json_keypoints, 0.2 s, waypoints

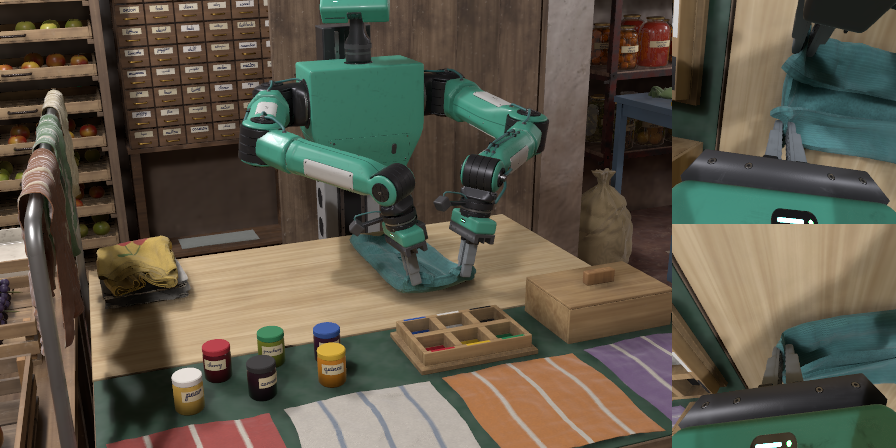R 769 -87 827, 1 21 -98, -100 -9 -3, 6. L 765 26 827, 5 -20 -98, -100 -9 -3, 6. Base. Camera 2206 -581 1462, -92 21 -32, 24 97 -4
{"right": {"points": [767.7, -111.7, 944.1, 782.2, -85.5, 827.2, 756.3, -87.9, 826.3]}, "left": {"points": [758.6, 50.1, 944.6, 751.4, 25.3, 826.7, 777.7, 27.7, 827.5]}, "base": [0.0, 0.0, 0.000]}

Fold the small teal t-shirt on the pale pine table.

{"right": {"points": [762.5, -110.9, 968.9, 775.6, -84.6, 851.8, 749.9, -87.0, 851.2]}, "left": {"points": [752.7, 49.9, 968.4, 745.8, 25.1, 850.6, 770.1, 27.4, 851.2]}}
